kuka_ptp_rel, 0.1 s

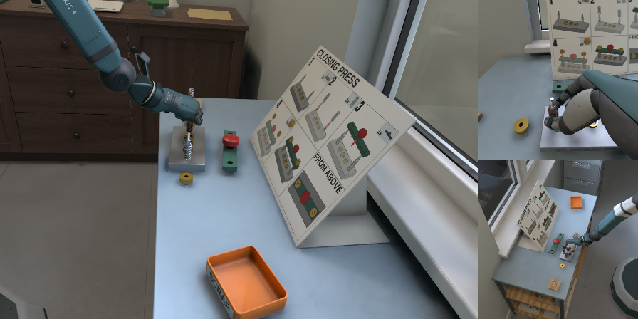R joints 4 38 112 -24 56, 693 -8 57, 48 47 -74, 70 -72 0, 9, tips 15 28 124, 16 60 125, 6 44 74. Torso joints 485. Camera 287 -837 502, 49 71 -51, 85 -51 10

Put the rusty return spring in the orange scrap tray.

GRIP(7.1)
SET_index({index_x 0.1, index_y -1.1, index_z 0.1})
